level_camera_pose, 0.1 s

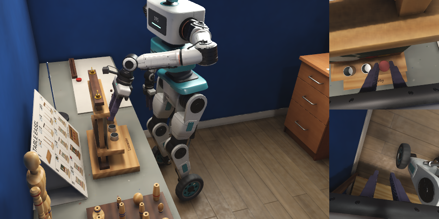R -80 1261 2003, 0 100 0, 48 0 -88, 36. L -214 768 1145, -36 93 -10, -28 0 96, 32. Base. Camera 1728, 1 54 84, 100 -3 0
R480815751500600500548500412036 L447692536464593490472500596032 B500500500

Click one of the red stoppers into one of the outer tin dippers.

L447696536466593490472500596022
